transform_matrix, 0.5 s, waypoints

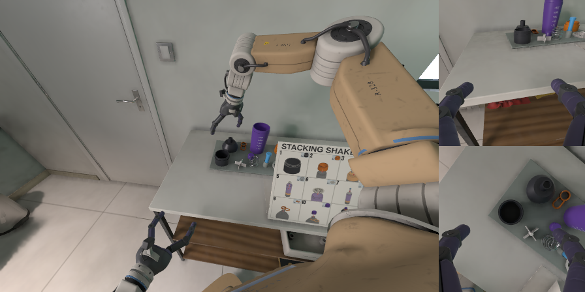R 531 -364 237, 30 -3 -95, -9 -100 0, 111, tips 0 -64 146, 0 64 147. L 357 -47 70, 63 -74 -24, -76 -65 0, 104, tips 0 61 146, 0 -60 147. Base. Head -33 39. Camera 91 -48 576, 65 -42 -63, -54 -84 0
right matrix: 0.948 -0.092 0.304 0.531 -0.088 -0.996 -0.027 -0.364 0.305 -0.002 -0.952 0.237; gripper: 0.111; thumb: 0.000 -0.064 0.146; index: 0.000 0.064 0.147
left matrix: 0.157 -0.763 0.628 0.357 -0.185 -0.647 -0.740 -0.047 0.970 0.000 -0.243 0.070; gripper: 0.104; thumb: 0.000 0.061 0.146; index: 0.000 -0.060 0.147
base: 0.000 0.000 0.000
head: -0.568 0.679

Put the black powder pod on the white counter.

right matrix: 0.953 -0.008 0.303 0.549 -0.007 -1.000 -0.002 -0.364 0.303 0.000 -0.953 0.159; gripper: 0.083; thumb: 0.000 -0.053 0.148; index: 0.000 0.039 0.147
left matrix: 0.156 -0.763 0.628 0.357 -0.184 -0.647 -0.740 -0.047 0.970 0.000 -0.242 0.070
